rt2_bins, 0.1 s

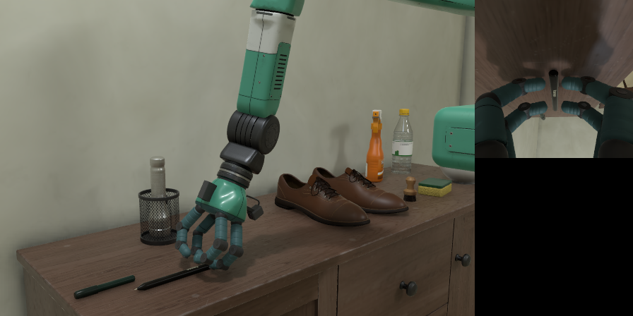R 470 341 15, 1 50 -87, -100 1 0, 19, tips 18 -17 131, 18 18 131, -18 17 130, -18 -17 130. Camera -152 763 329, 76 -62 -17, -64 -77 -1

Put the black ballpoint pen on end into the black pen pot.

0 128 128 126 128 128 128 235 128 129 128 128 128 128 128 127 128 128 128 128
